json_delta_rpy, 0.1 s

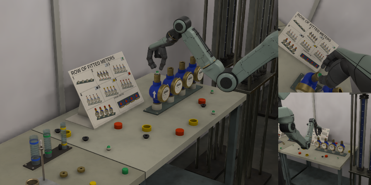R 614 360 242, 3 -1 -100, 92 39 2, 25, tips 20 34 149, 30 78 150, 8 78 150, -13 48 79. Base. Camera -1157 1572 941, 79 -49 -37, -53 -85 0

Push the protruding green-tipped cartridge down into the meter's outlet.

{"arm": {"grip": 0.22, "thumb": {"thumb_x": 5.1, "thumb_y": 1.8, "thumb_z": 0.0}, "index": {"index_x": 1.0, "index_y": 4.9, "index_z": 1.0}, "middle": {"middle_x": 0.0, "middle_y": 1.1, "middle_z": 0.0}}}
